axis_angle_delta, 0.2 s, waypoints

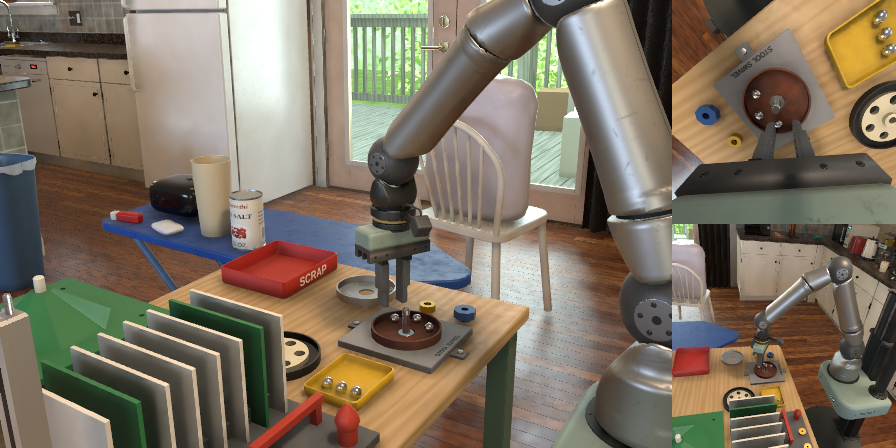R 453 -73 70, 0 1 -100, 46 89 1, 24. Base. Camera -58 817 533, 54 -78 -32, -83 -56 -2

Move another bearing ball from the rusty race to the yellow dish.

position: 0.1 -1.2 -1.6; rotation: -0.22 -0.13 -0.97 2.2
base: 0.0 0.0 0.0
